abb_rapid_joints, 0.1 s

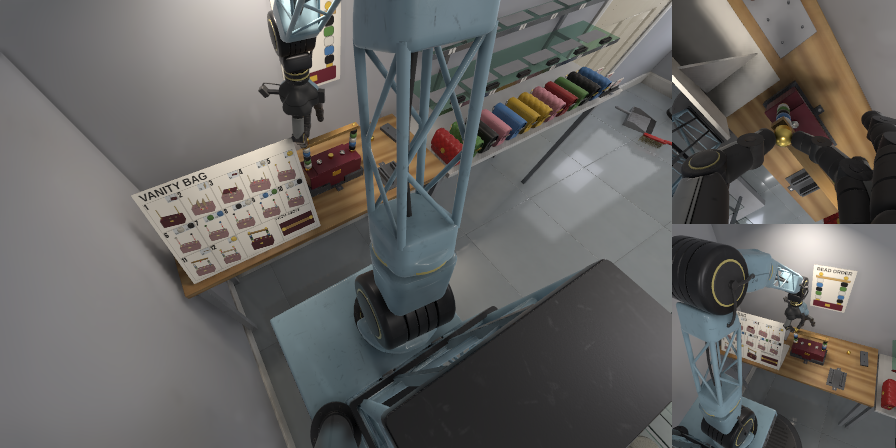R joints 7 14 0 116 0 49 31, 599 -61 232, 0 0 -100, 79 -62 0, 17, tips 0 -22 175, 30 96 176, 0 18 178, -30 95 176. Torso joints 464. Camera -1 170 799, 44 -25 -86, -49 -87 0
MoveAbsJ [6.6,14.2,0.0,116.5,0.1,49.2,31.4], vmax, fine, tool0;
g_MoveTo 16.6;
Set_thumb [0.0,-21.7,175.2];
Set_index [30.3,95.5,176.1];
Set_middle [0.0,18.2,177.6];
Set_ring [-30.3,94.6,176.1];
Set_torso [463.9];

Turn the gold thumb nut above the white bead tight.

MoveAbsJ [7.5,14.2,1.1,116.4,-0.2,49.3,25.2], vmax, fine, tool0;
g_MoveTo 17.3;
Set_thumb [0.0,-22.5,175.1];
Set_index [30.3,97.9,175.1];
Set_middle [0.0,19.2,177.6];
Set_ring [-30.3,94.8,176.2];
